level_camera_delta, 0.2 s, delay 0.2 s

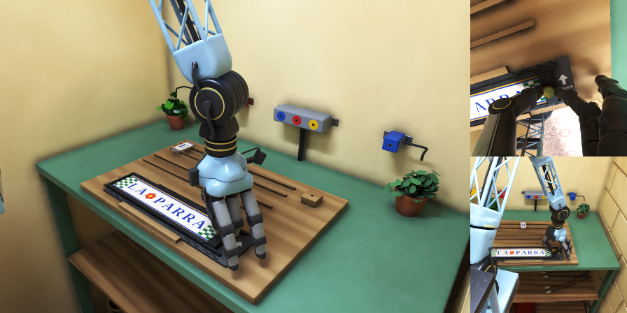R -24 450 574, 1 100 0, 50 0 -86, 18, tips 0 -22 176, 30 95 176, 0 19 178, -30 95 176. Camera 1330, 0 45 89, 100 -1 0

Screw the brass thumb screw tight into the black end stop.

R499499500500495500487t500499500i500500500m500499500r500500500
